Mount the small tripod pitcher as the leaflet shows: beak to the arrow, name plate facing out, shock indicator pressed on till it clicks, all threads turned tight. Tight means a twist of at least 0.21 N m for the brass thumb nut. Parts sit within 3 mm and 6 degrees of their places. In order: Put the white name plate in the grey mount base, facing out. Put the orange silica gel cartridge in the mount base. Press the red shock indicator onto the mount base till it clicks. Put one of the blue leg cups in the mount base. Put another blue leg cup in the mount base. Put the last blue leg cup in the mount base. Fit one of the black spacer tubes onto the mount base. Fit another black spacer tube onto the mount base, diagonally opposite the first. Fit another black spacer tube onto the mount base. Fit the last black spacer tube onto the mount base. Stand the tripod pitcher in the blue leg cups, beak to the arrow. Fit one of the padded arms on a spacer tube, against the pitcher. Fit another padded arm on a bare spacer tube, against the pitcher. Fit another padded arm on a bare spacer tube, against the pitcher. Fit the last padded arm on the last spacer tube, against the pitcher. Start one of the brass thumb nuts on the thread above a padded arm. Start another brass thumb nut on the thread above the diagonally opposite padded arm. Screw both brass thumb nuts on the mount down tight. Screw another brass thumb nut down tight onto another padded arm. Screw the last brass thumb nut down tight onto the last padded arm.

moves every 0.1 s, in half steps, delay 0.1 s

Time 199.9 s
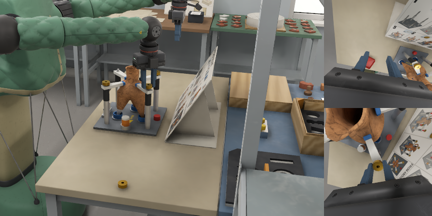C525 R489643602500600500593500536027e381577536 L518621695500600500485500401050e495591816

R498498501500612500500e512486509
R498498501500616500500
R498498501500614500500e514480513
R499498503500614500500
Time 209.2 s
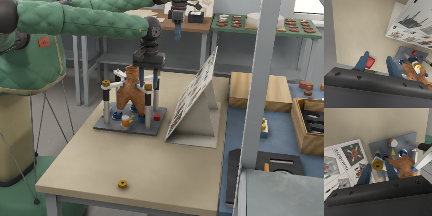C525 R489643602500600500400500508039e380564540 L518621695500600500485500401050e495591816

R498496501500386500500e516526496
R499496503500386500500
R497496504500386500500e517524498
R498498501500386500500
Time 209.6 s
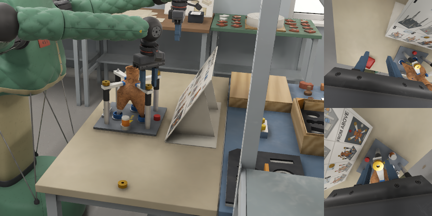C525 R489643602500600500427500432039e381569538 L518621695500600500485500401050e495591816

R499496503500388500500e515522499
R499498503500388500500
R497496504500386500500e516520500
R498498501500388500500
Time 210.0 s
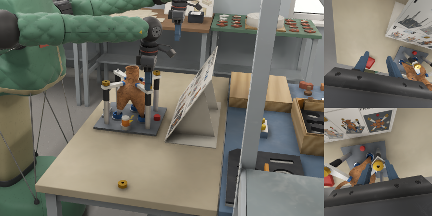C525 R489643602500600500501500400039e381574537 L518621695500600500485500401050e495591816

R498496501499388498500e513518500
R498498501500388500500
R499496503500388500500e517518502
R499498503500388500500
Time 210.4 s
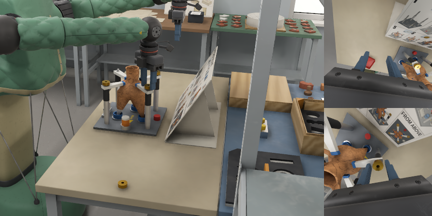C525 R489643602500600500580500440039e381578536 L518621695500600500485500401050e495591816

R499496503500386500500e514518501
R496496502500386500500
R497496504499386498500e514516501
R499498503499386498500
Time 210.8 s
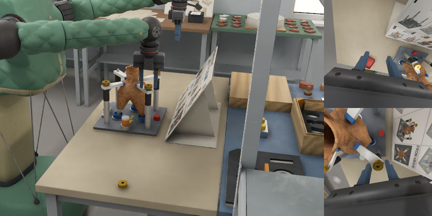C525 R489643602500600500600500508039e382581535 L518621695500600500485500401050e495591816

R499496503500388500500e514516501
R498498501500384500500
R499496503500384500500e512516500
R497498504500388500500
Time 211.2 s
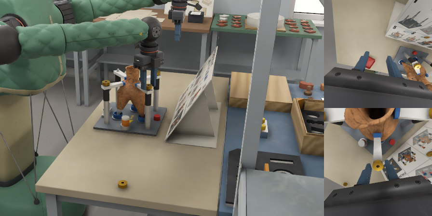C525 R489643602500600500561500579039e382584534 L518621695500600500485500401050e495591816

R499496503500390500500e513512502
R498498501500406500500
R498496501499426498461
R497496504499460498500
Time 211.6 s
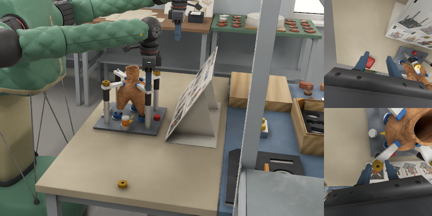C525 R489643602500600500492500600039e382586534 L518621695500600500485500401050e495591816

R499496503500486500500
hold
hold
hold
R499496503500532500500e513494507
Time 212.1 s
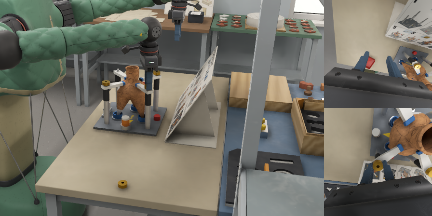C525 R489643602500600500480500598027e382588534 L518621694500600500485500401050e495591816

R499496503500566500500
R499496503500592500500
R499496503500606500500e513494507
R499496503500610500500e511486508
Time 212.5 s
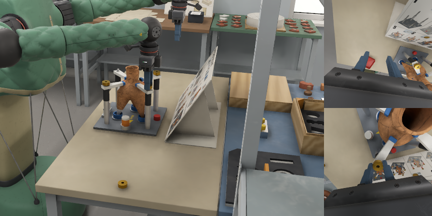C525 R489643602500600500540500592027e382586534 L518621694500600500485500401050e495591816

R499496503500614500500
R499496503500614500500e511488508
R499496503500614500500
R499496503500616500500e511486508
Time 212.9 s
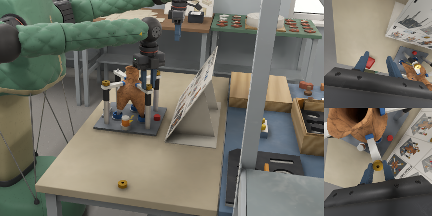C525 R489643602500600500590500543027e382583534 L518621695500600500485500401050e495591816

R499496503500616500500
R499496503500612500500e511488508
R499496503500610500500
R499496503500614500500e512486509
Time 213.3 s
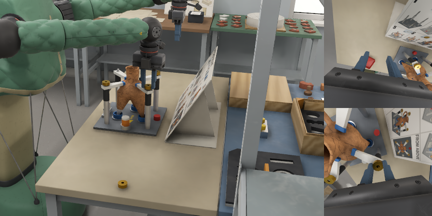C525 R489643602500600500592500462027e382580535 L518621694500600500485500401050e495591816

R499496503500614500500
R499496503500614500500e512486509
R499496503500612500500
R497496504500612500500e509484509
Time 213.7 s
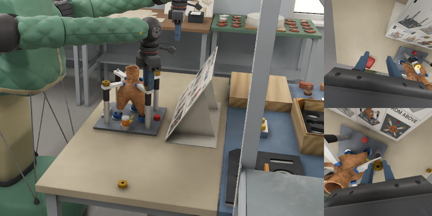C525 R489643602500600500535500406027e381577536 L518621694500600500485500401050e495591816

R497496504500614500500
R497496504500612500500e510482510
R497496504500614500500
R499496503500612500500e513482511
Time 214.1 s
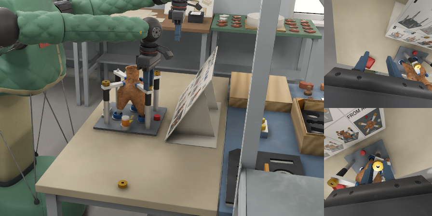C525 R489643602500600500454500411027e381573537 L518621694500600500485500401050e495591816

R499496503500612500500
R499496503500614500500e514480513
R499496503500614500500
R497496504500612500500e512480514
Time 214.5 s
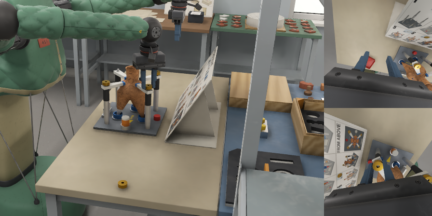C525 R489643602500600500401500483027e381567539 L518621695500600500485500401050e495591816

R497496504500610500500
R497496504500596500500e515482515
R499496503500576500512
R499496503500542500500
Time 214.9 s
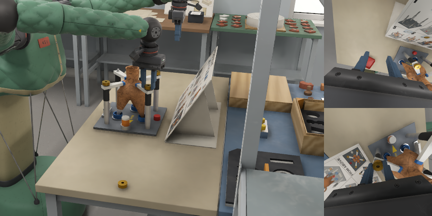C525 R489643602500600500411500545027e380563541 L518621694500600500485500401050e495591816

hold
hold
R496498502500494500500
R496498502500468500500
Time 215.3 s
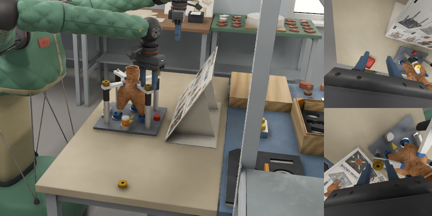C525 R489643602500600500417500555039e380562541 L518621695500600500485500401050e495591816

R498496501500436500500e516516500
R499496503500412500500
R499496503500396500500e517524498
R498498501500388500500
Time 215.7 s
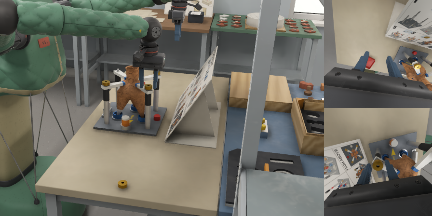C525 R489643602500600501400500499039e380566540 L518621695500600500485500401050e495591816

R498496501499386498500e516526496
R498498501500388500500
R496496502500386500500e517524498
R498498501500386500500
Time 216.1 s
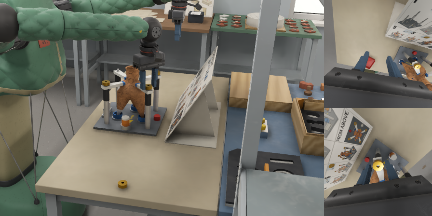C525 R489643602500600500434500425039e381571538 L518621695500600500485500401050e495591816

R499496503500386500500e515522499
R499498503500386500500
R497496504500386500500e516520500
R499498503500386500500
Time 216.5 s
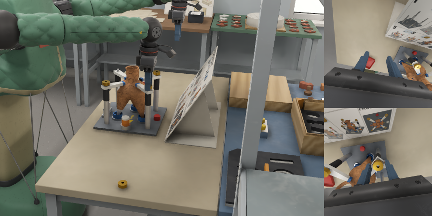C525 R489643602500600500499500400039e381574537 L518621695500600500485500401050e495591816

R499496503499386498500e516520500
R498498501499386498500
R498496501500388500500e514518501
R496498502500386500500
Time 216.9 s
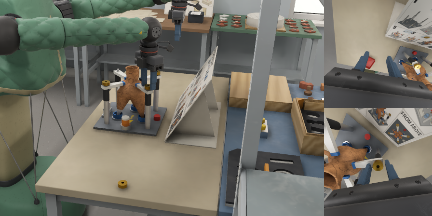C525 R489643602500600500574500433039e381578536 L518621695500600500485500401050e495591816

R499496503500388500500e514516501
R499496503500386500500
R499496503499388498500e514516501
R497498504499386498500
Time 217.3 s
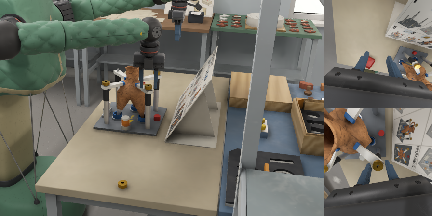C525 R489643602500600500598500518039e382582535 L518621695500600500485500401050e495591816

R499496503500386500500e514516501
R499498503500386500500
R498496501500388500500e515516503
R496498502500386500500
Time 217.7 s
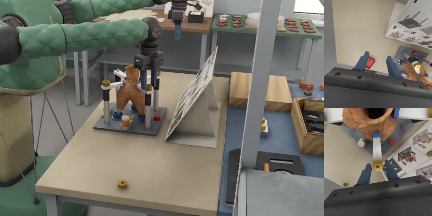C525 R489643602500600500561500579039e382584534 L518621695500600500485500401050e495591816

R497496504499390498500e513514502
R499498503499404498500
R499496503500428500461
R498496501500458500500
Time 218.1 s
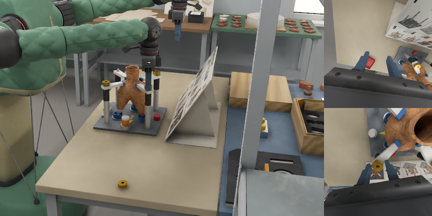C525 R489643602500600500493500600039e382587534 L518621695500600500485500401050e495591816

R498496501
hold
hold
hold
R497496504500532500500e513494507
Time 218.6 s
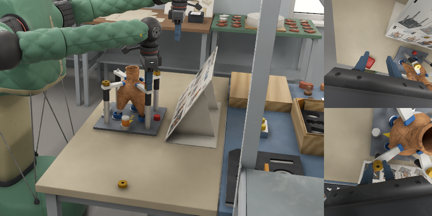C525 R489643602500600500481500598027e382588533 L518621695500600500485500401050e495591816

R497498504500566500500
R497498504500592500500e513492507
R497498504500606500500
R497498504500614500500e510492506
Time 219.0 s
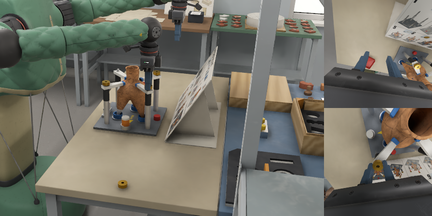C525 R489643602500600500521500598027e382586534 L518621695500600500485500401050e495591816

R497498504500614500500e511488508
R497498504500612500500
R497498504500612500500e511488508
R497498504500616500500
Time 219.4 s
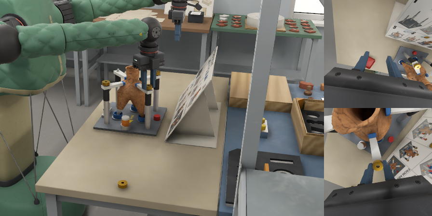C525 R489643602500600500585500552027e382584534 L518621695500600500485500401050e495591816

R497498504500614500500e511488508
R497498504500612500500
R497498504500614500500e514490508
R497498504500616500500e512486509
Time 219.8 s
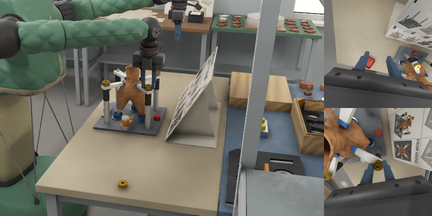C525 R489643602500600500596500472027e382580535 L518621695500600500485500401050e495591816

R497498504500612500500
R499498503500614500500e511488508
R499498503500616500500
R499498503500614500500e512484509
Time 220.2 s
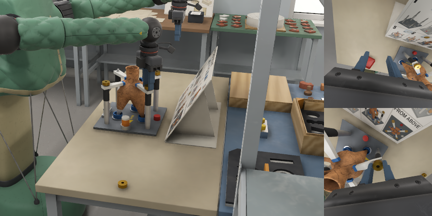C525 R489643602500600500534500406027e381576536 L518621695500600500485500401050e495591816

R499498503500614500500
R499498503500614500500e509484509
R499498503500614500500
R499498503500610500500e510482510
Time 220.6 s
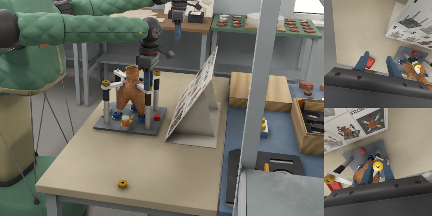C525 R489643602500600500454500411027e381572538 L518621695500600500485500401050e495591816

R499498503500612500500
R499498503500616500500e511480512
R499498503500614500500
R499498503500612500500e512480514
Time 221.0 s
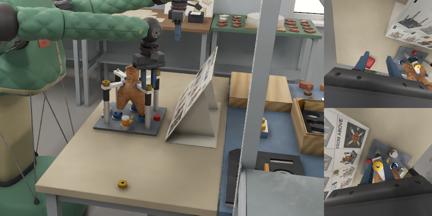C525 R489643602500600500407500464027e381569539 L518621695500600500485500401050e495591816

R498498501500610500500
R498498501500596500500
R498496501500576500512e516486512
R499496503500540500500
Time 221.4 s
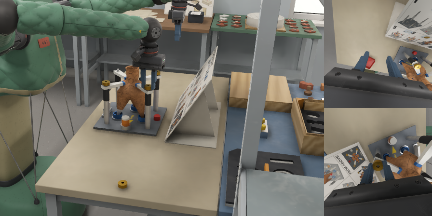C525 R489644602500600500408500540027e380565540 L518621695500600500485500401050e495591816

R497496504500514500500
hold
R498496501500494500500
R498496501500468500500
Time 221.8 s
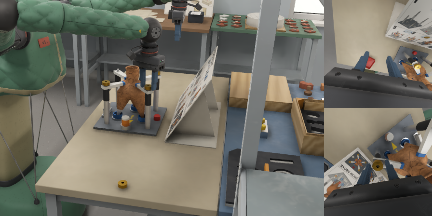C525 R489644602500600501417500556039e380562541 L518621695500600500485500401050e495591816

R498496501500436500500
R499498503499410498500e517522498
R499498503499394498500
R496496502500388500500e517524498
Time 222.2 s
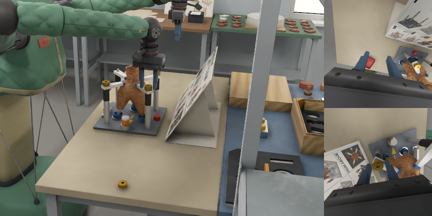C525 R489644602500600501401500517039e380566540 L518621695500600500485500401050e495591816

R496498502500388500500
R499498503500388500500e517526498
R498498501498388501500
R498496501498384501500e518524499
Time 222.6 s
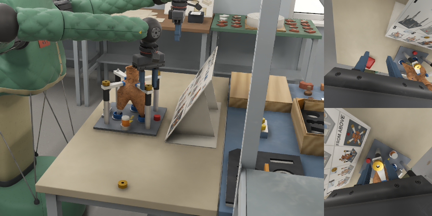C525 R489644602500600501420500440039e381570538 L518621695500600500485500401050e495591816

R499496503500384500500
R499496503500386500500e512520498
R499498503500388500500
R499496503500386500500e516520500
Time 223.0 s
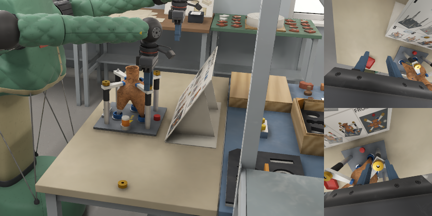C525 R489644602500600500491500400039e381575537 L518621695500600500485500401050e495591816

R496498502500386500500
R498496501500384500500e513518500
R498496501500384500500
R499496503500384500500e514516501
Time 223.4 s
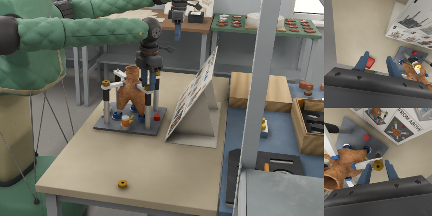C525 R489644602500600500567500426039e381578536 L518621695500600500485500401050e495591816

R497498504500386500500
R499496503499388498500e514518501
R498498501500386500500
R499496503500384500500e514516501
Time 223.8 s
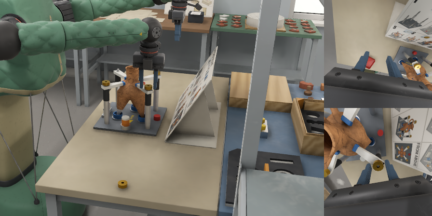C525 R489643602500600500599500511039e382583535 L518621695500600500485500401050e495591816

R497498504500388500500
R497496504499406498500e513514502
R498498501500424500461
R499496503500456500500
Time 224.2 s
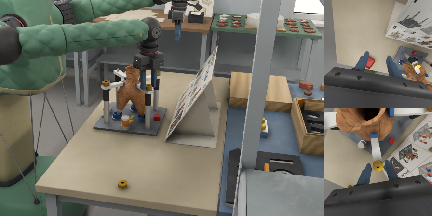C525 R489644602500600500571500570039e382585534 L518621695500600500485500401050e495591816

hold
hold
hold
hold
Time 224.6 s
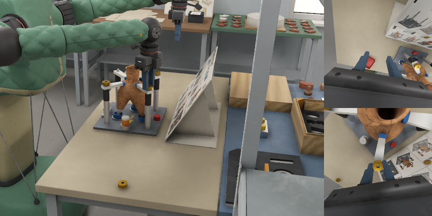C525 R489644602500600500556500583027e382585534 L518621694500600500485500401050e495591816

R499496503500530500500
R499496503500564500500e510492506
R499496503500590500500
R499496503500600500500e510490506
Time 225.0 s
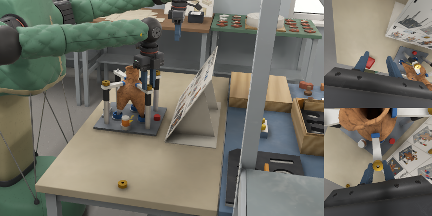C525 R489644602500600500578500563027e382585534 L518621694500600500485500401050e495591816

R498496501500606500500
R498496501500608500500e511488508
R498496501500608500500
R499496503500610500500e512486509
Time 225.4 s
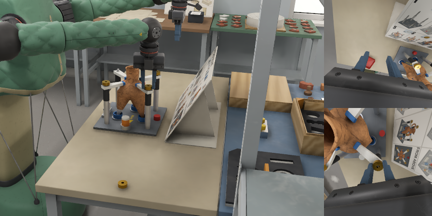C525 R489644602500600500598500481027e382581535 L518621695500600500485500401050e495591816

R499496503500610500500
R496496502500610500500e512486509
R496496502500608500500
R496496502500608500500e515488510
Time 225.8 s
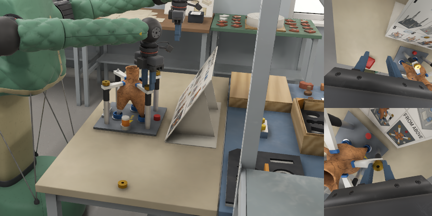C525 R489644602500600500563500423027e381579536 L518621695500600500485500401050e495591816

R496496502500610500500
R497496504500608500500e516484512
R497496504500610500500
R497496504500608500500e513484511
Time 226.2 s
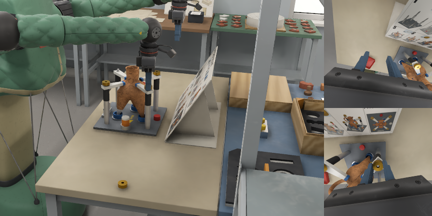C525 R489644602500600500489500401027e381575536 L518621694500600500485500401050e495591816

R497496504500596500500
R497496504500582500500e515488510
R497496504500564500500
R497496504500548500500
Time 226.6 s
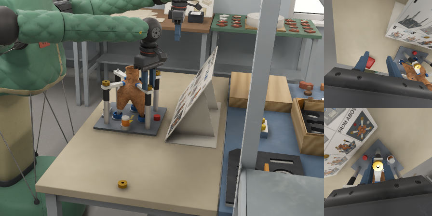C525 R489644602500600500431500428027e381572538 L518621694500600500485500401050e495591816

R497496504500536500500
R497496504500526500500e513496507
hold
R497496504500506500500
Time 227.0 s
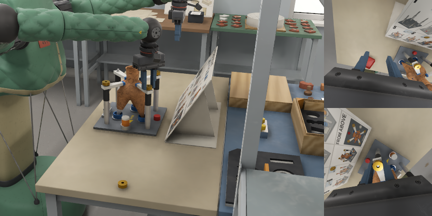C525 R489644602500600500416500446027e381570538 L518621694500600500485500401050e495591816

hold
hold
R497496504500500500514
hold
hold
